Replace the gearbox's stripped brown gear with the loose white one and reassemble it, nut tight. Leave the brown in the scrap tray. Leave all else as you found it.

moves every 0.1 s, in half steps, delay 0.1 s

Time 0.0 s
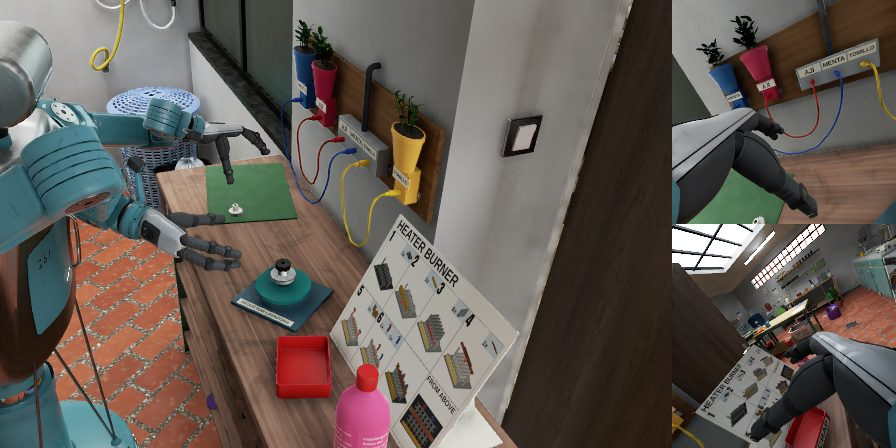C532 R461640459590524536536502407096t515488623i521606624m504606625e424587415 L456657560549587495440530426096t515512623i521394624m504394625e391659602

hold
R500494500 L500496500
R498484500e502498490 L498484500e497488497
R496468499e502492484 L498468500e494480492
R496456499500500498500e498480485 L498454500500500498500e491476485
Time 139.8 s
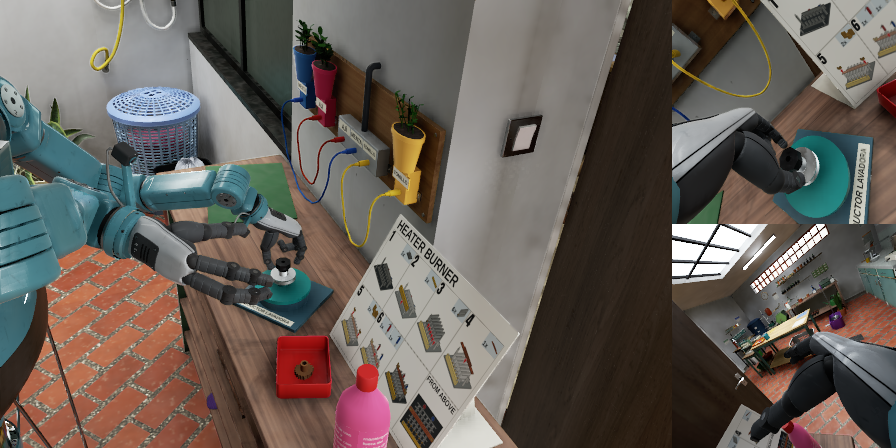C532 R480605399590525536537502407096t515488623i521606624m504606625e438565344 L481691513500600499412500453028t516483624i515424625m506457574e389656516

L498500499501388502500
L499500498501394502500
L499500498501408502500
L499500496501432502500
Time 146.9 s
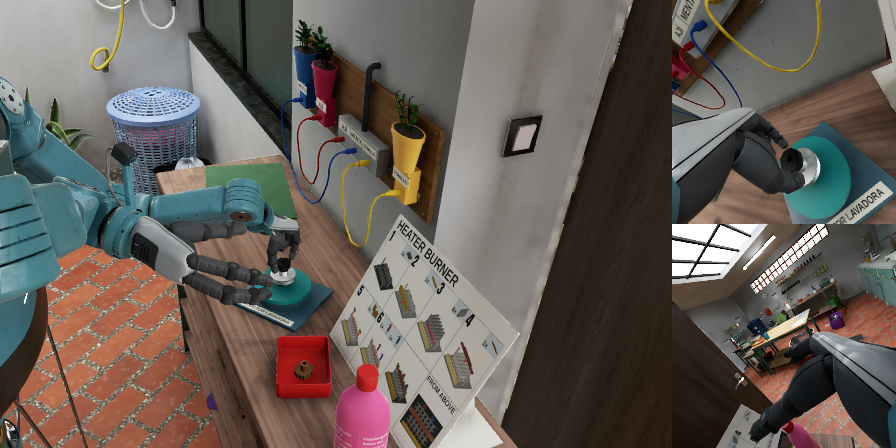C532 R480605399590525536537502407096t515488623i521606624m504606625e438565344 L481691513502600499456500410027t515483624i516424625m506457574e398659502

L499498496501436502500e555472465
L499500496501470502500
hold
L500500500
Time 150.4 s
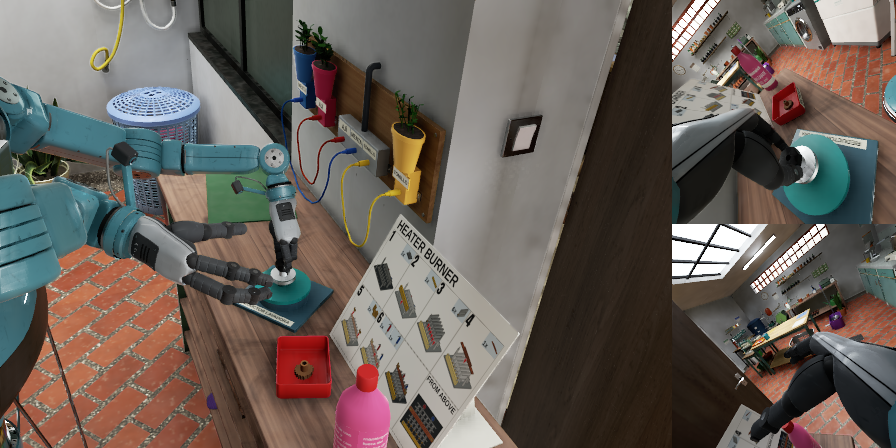C532 R480605399590525536537502407096t515488623i521606624m504606625e438565344 L481691512500600500468500595015t517474624i515434625m507455563e408635524

L498500499502548501500
L498500499502524501500
hold
hold
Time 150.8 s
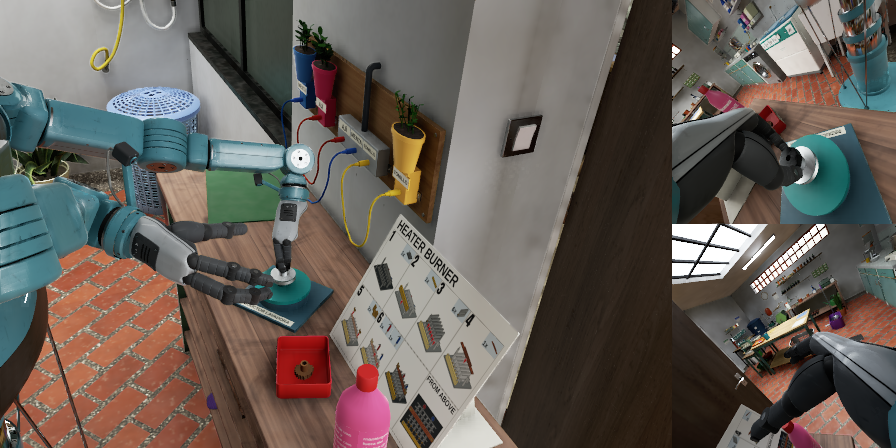C532 R480605399590525536537502407096t515488623i521606624m504606625e438565344 L481691512500600500505500600015t516475624i515434625m507455563e422626515

hold
L500500500500498500500t501484496i503515496
L500500500500494500500t500495499i501505499
L500500500500482500500t500501500i500499500
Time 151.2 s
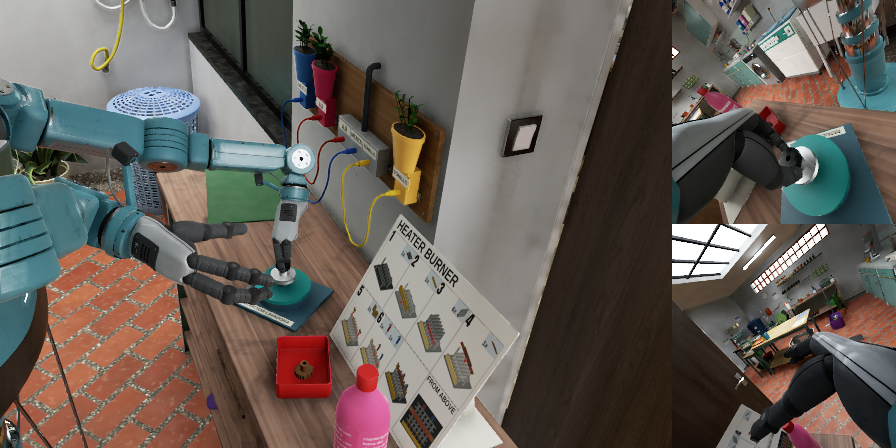C532 R480605399590525536537502407096t515488623i521606624m504606625e438565344 L481691512500600499505501600015t516475624i515434625m507455563e422625515

L500500500502468501500t500501500i499499500
L499502502502442501500t501501500i500498500
L499502502500420500500t501501500i500498500
L499500502498406499500t501505500i500494500m500500502
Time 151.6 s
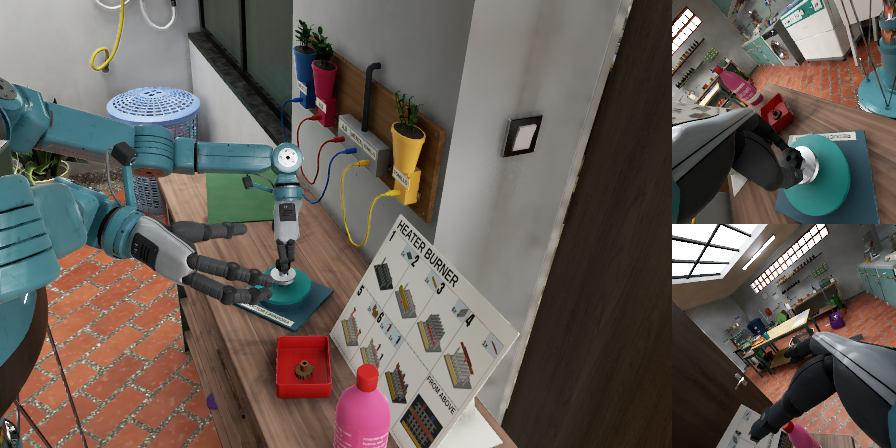C532 R480605399590525536537502407096t515488623i521606624m504606625e438565344 L481691512499600501474499597019t515478625i515431625m507455563e413633521

L501500502499396498500t500506500i500492500m500501506
L502500501499392498500i500493500
L501500498498394499500t499501500i500497500m500500506e431540505
L501498498498394499500m500500506
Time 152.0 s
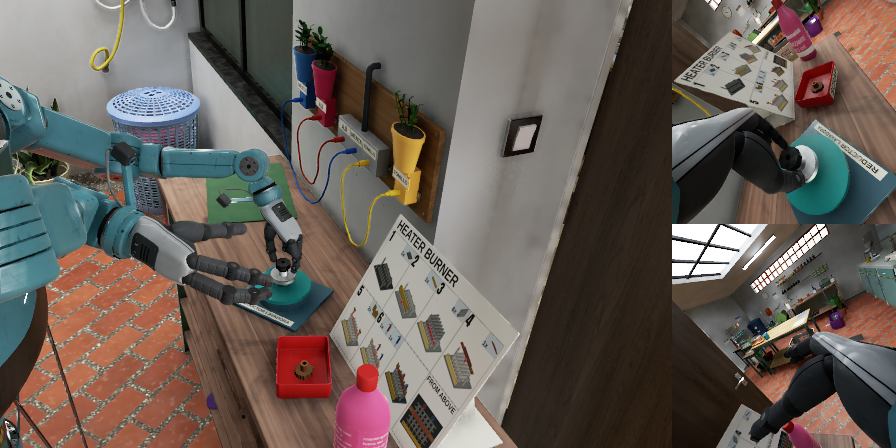C532 R480605399590525536537502407096t515488623i521606624m504606625e438565344 L481691512500600501416499554028t515483625i515423625m507456568e393642531

L500500500498392499500i500501500e470550465
L501498502501390498500
L499500502500388500500m500500501
L499500502500388500500
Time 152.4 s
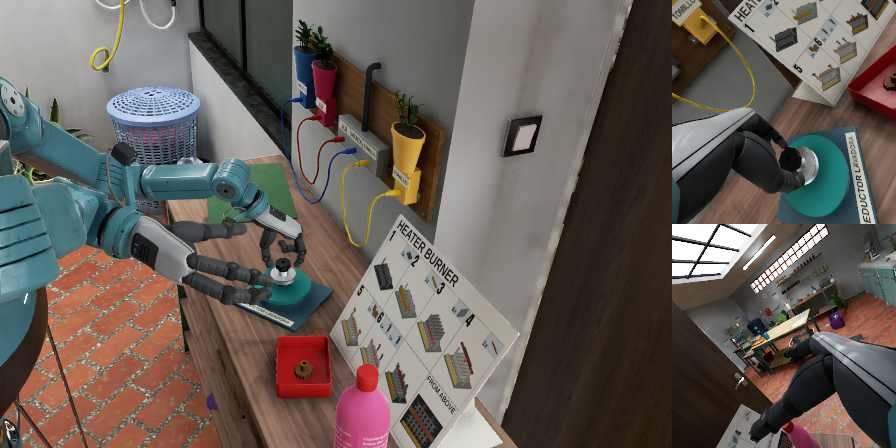C532 R480605399590525536537502407096t515488623i521606624m504606625e438565344 L481691513500600500402500480027t515483625i515424625m507456573e386652524

L500502500502390501500
L500502500501390502500
L501500498501390502500
L499500498501396502500e574484424
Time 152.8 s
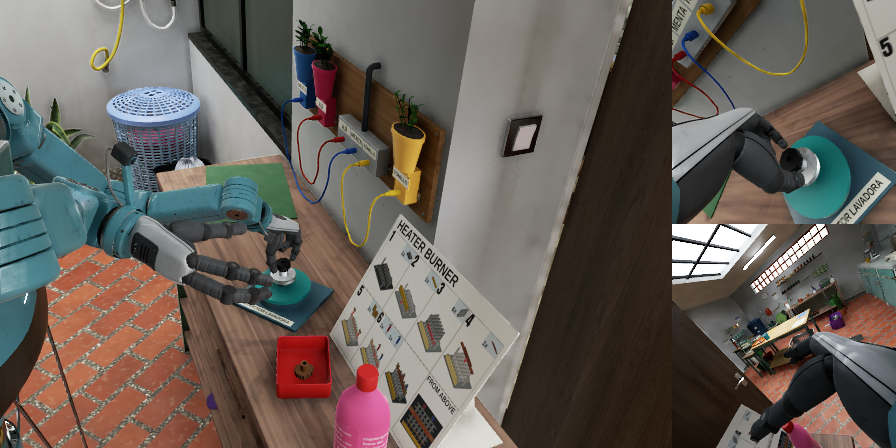C532 R480605399590525536537502407096t515488623i521606624m504606625e438565344 L481691513501600499446500416027t515483625i515424625m507456574e395658507

L499500498501408502500
L499500498501436502500e551474464
L499500496500470500500
L499500498500492500500
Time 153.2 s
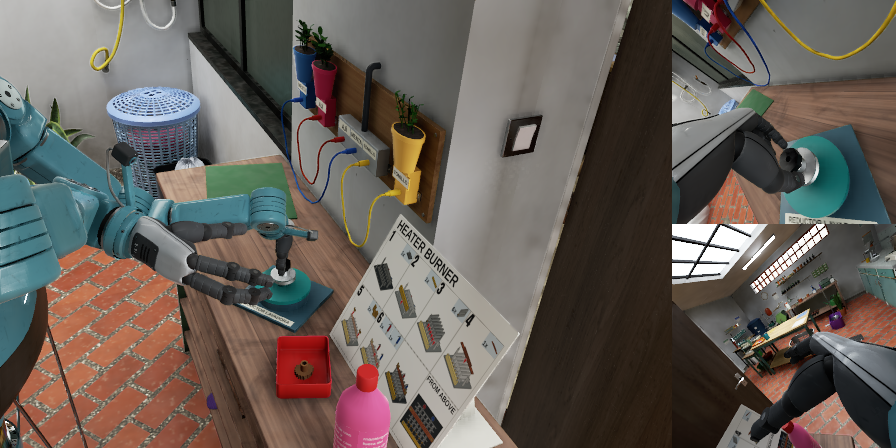C532 R480605399590525536537502407096t515488623i521606624m504606625e438565344 L481691513500600500499500400027t515482625i515424625m507456574e408655494

L500500500
hold
Lt500497500i500503500
Lt500494500i500505500
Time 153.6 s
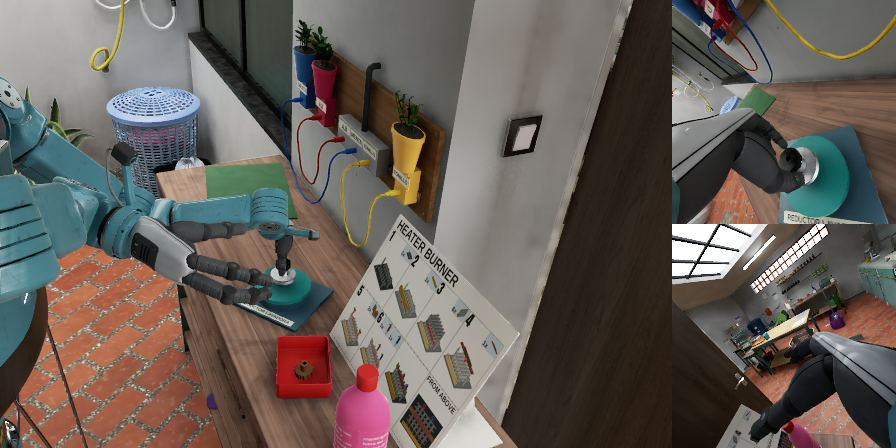C532 R480605399590525536537502407096t515488623i521606624m504606625e438565344 L481691513500600500500500400027t515482625i515424625m507456574e409654494

Li500505500
Lt500495500i500505500
Lt500495500i500505500
Lt500500499i500505500
